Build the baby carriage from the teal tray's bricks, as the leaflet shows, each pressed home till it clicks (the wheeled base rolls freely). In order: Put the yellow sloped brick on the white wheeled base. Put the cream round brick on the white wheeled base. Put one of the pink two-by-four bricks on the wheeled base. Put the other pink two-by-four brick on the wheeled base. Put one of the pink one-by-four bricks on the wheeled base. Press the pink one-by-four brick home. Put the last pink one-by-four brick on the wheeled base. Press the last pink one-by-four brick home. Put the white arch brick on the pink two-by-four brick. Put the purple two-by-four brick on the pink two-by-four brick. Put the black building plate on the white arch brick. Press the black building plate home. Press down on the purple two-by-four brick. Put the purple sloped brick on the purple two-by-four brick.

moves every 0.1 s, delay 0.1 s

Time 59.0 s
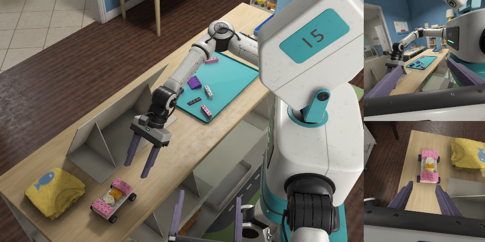C547 R468750433463583458424499565042e541675521 L519698371515507599599500485128e566741296

R539502552500505498500e544496542
R537501553500505499500e549497539
R536501554501505499500e553503536
R535501555501506498500
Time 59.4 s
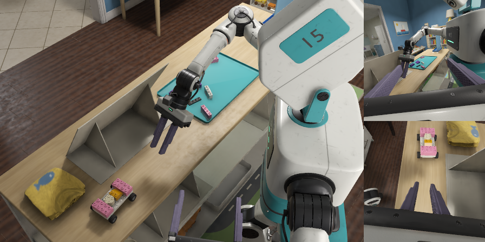C547 R485750456460583461430500571031e562674538 L519698371515507599599500485128e566741296

R534501556501506498500
R532501556501506499500
R531502557501506499500
R530502558501506498500
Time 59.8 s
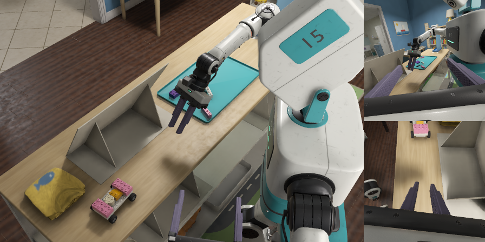C547 R499750479458584466437500577031e591682548 L519697371515507599599500485128e566741296

R529501559501506498500
R528501560501506498500
R527501560501506499500
R526501560501506499500e545521489
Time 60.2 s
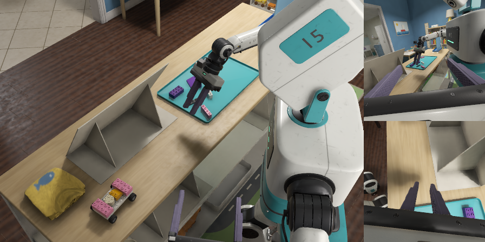C547 R512750504456585470444500583031e616691547 L519697371515507599599500485128e566741296

R525501562501506499500e537520488
R524501562501506499500e527515489
R523502562501506498500e520511491
R522501562501506498500e513509493
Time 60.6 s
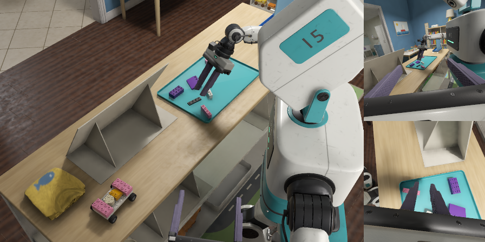C547 R523750530454585475451500587031e629698542 L519698371515507599599500485128e566741296

R521501563501506499500e509505495
R520501563501506499500e504501498
R519501563500506499500e496500502
R517501564501505499500e492497504
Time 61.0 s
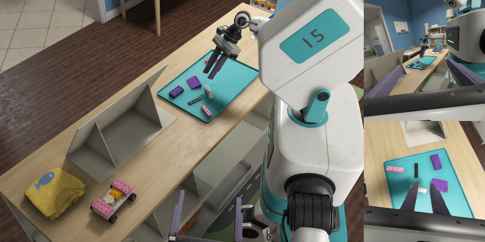C547 R532750557453586479459500591031e631700541 L519698371515507599599500485128e566741296

R516501564501505499500e486493507
R515503564501505499500e481488509
R514506563501504499500e473486511
R512515557501503499500
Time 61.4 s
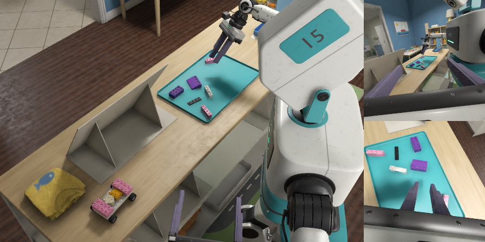C547 R539751584453586481465501594031e623695545 L519698371515507599599500485128e566741296

R509523550501503499500
R507526535502503499500
R503523520
R501515509502502500500
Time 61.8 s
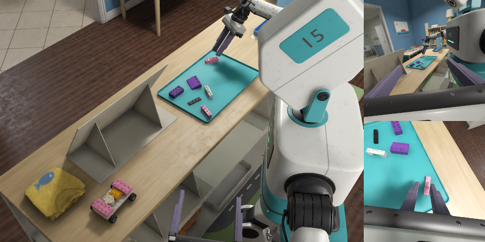C547 R543760602453586483468501595031e609689548 L519698372515507599599500485128e566741296

R500506504
hold
hold
R500504501
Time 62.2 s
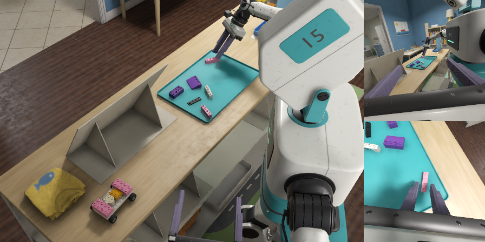C547 R544763603452587485470500595031e609689548 L519698371515507599599500485128e566741296

R500509501
R500510501
R501509500
R501505500
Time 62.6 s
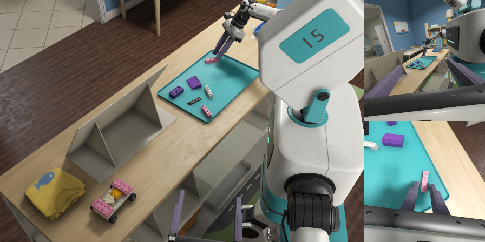C547 R544766603452587485470500595031e607689548 L519698372515507599599500485128e566741296

R500502500
hold
R500500500500500500468
hold
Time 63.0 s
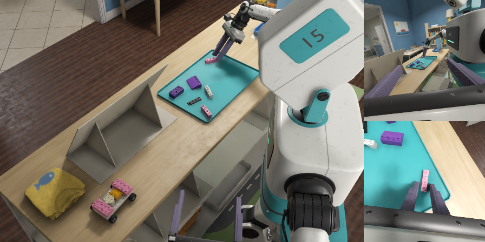C547 R544767603452587485470500595031e607689548 L519698371515507599599500485128e566741296

hold
hold
hold
hold
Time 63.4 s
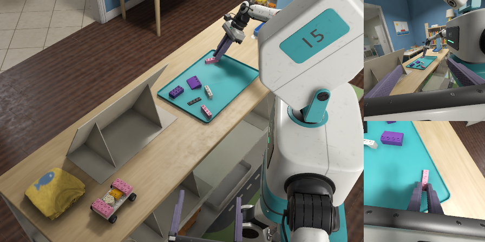C547 R544767603452587485470500595014e607689548 L519698371515507599599500485128e566741296

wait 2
R499489500
R499477497
R498465487499499500500
R497459475499498500500
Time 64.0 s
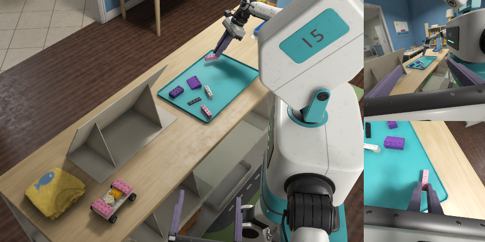C547 R543758601452586484469500595014e613690547 L519698372515507599599500485128e566741296

R495465460500497500500
R492477446500496500500
R490488438500495500500
R489496436499495500500
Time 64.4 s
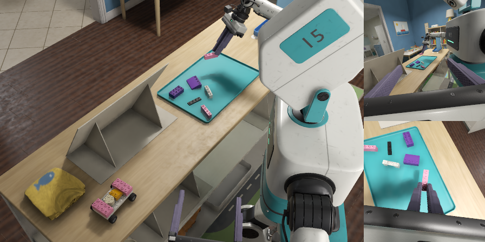C547 R540747580453587484465498594014e628697542 L519697371515507599599500484128e566741296

R487500435498495500500
R486501435498494500500e510503495
R485501435498493500500e506502497
R484502435498493500500e499502500
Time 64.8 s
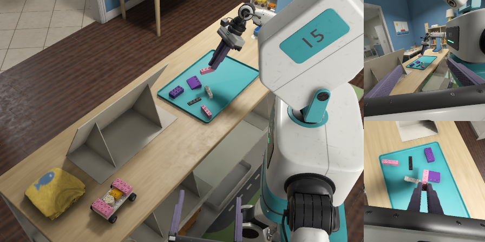C547 R533747553455587480458499591014e633698540 L519698372515507599599500484128e566741296

R483502436498493500500e494498503
R482501436498493500500e488494506
R481501437499493500500e481490509
R480501437499493500500e475487511
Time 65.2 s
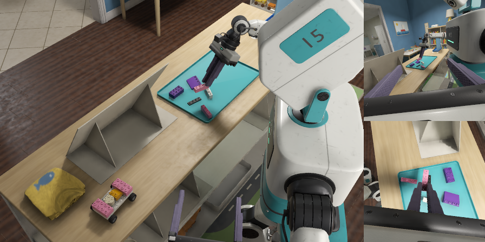C547 R525747526457587476449499586014e629696542 L519698372515507599599500485128e566741296

R478501438499493500500e467486512
R477501439499493500500
R476501440499493500500
R475501440499493500500
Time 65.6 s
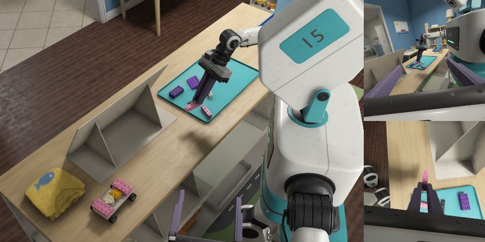C547 R515747500460587471441499581014e611689548 L519697372515507599599500485128e566741296

R473501440499493500500e439477503
R472501441499493500500e434476496
R471500443499493500500e433478489
R469501444499494500500e433482482
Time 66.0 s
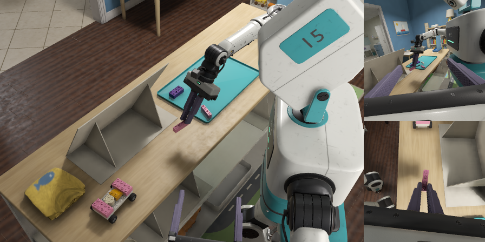C547 R502747475463587467433499574014e583679546 L519698372515507599599500485128e566741296

R468501444499494500500e434486475
R466501445499494500500e438488469
R465501446499494500500
R463501447499494501500
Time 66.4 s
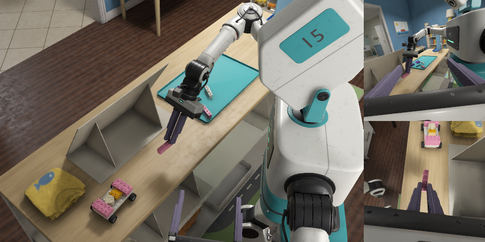C547 R487747451467587464426500568014e556673534 L519698372515507599599500485128e566741296

R462500448499495501500
R461500449500495501500
R459501450500496500500
R458503451499496500500e465507449
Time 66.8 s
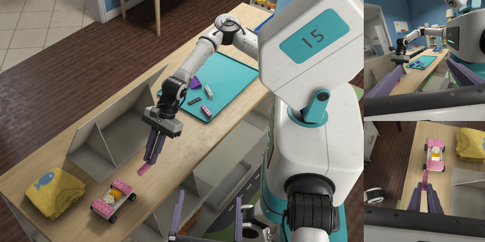C547 R470747429470587461421500562014e536675514 L519698372515507599599500485128e566741296

R459507455499496501500
R463510461500497501500
R473514472
R484515485500499501500
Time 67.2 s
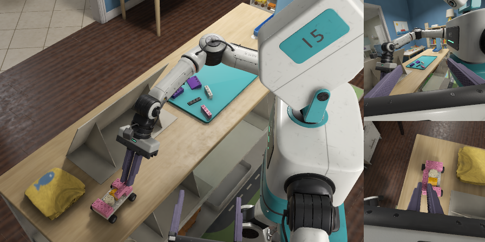C547 R455751413472587460419501558014e525680494 L519698371515507599599500485128e566741296

R492511495
R497504499499500501500
hold
hold
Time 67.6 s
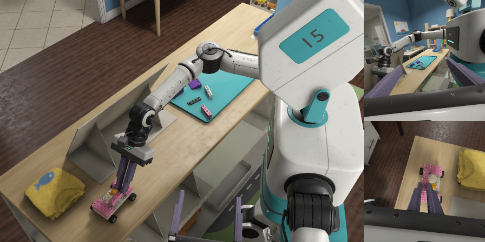C547 R453753411471586459418500558014e524683493 L519698371515507599599500485128e566741296

R499503501498500502500
R499505501495500503500
R500505500495500503500
R501505500497500502500
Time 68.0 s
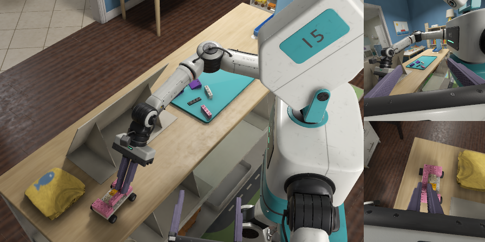C547 R453755412468583455418500558014e525685496 L519697372515507599599500485128e566741296

R501505500
R500503501
R500501501
R501501501
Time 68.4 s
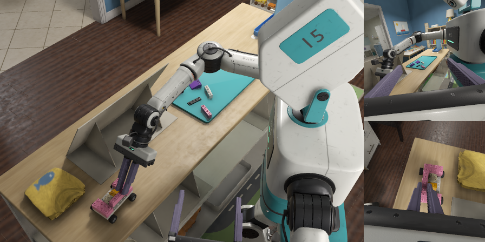C547 R453756412467583454418500558014e526686497 L519698371515507599599500485128e566741296

R501502501
R500502501
R500502500501500499500
R499503500503500498500
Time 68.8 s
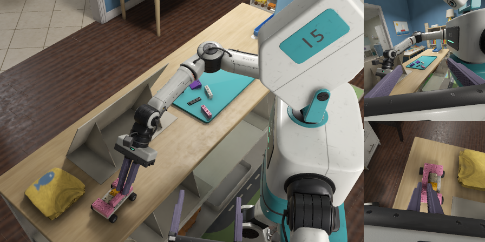C547 R454757412468583455418500558014e526686497 L519697372515507599599500485128e566741296

R499504499504500497500
R499504499504500497500
R499505500503500498500
R500505500
